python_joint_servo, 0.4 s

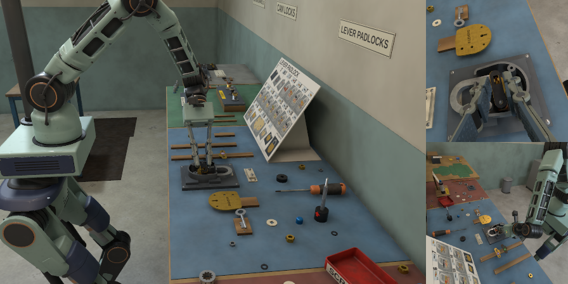R joints 6 41 31 115 -67 73 -24, 455 -53 60, 3 -71 -71, -100 -5 0, 22. Torso joints 363. Base. Camera 362 -1042 590, 11 90 -43, 99 -12 1
arm.servo_j([0.110, 0.712, 0.544, 2.002, -1.167, 1.279, -0.414])
arm.gripper.move(0.022)
torso.move(0.363)
base.move(0.000, 0.000, 0.000)

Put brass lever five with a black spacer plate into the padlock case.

arm.servo_j([0.104, 0.729, 0.537, 1.995, -1.170, 1.277, -0.400])
arm.gripper.move(0.018)
